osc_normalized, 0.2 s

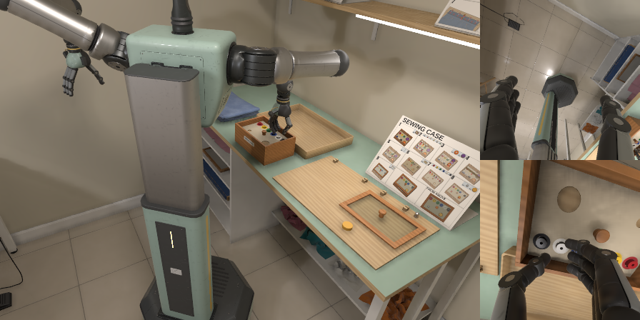R 509 -270 124, 1 1 -100, 40 92 1, 27, tips 0 -24 145, 23 17 146, 0 20 147, -23 18 146. L 199 527 369, 1 0 -100, 90 -43 1, 126, tips 0 76 145, 23 -74 147, 0 -74 147, -23 -74 147. Base. Camera -931 -437 917, 80 20 -56, 26 -97 2

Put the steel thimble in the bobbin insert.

[-0.050, -0.152, 0.085, 0.000, 0.000, 0.000, 0.58, 0.000, -0.007, 0.000, 0.000, 0.013, 0.000, 0.000, 0.000, 0.000, 0.000, 0.018, 0.000, 0.000, 0.000, 0.000, 0.000, 0.000, 0.000, -1.00, 0.000, 0.000, 0.000, 0.000, 0.000, 0.000, 0.000, 0.000, 0.000, 0.000, 0.000, 0.000, 0.000, 0.000, 0.000]
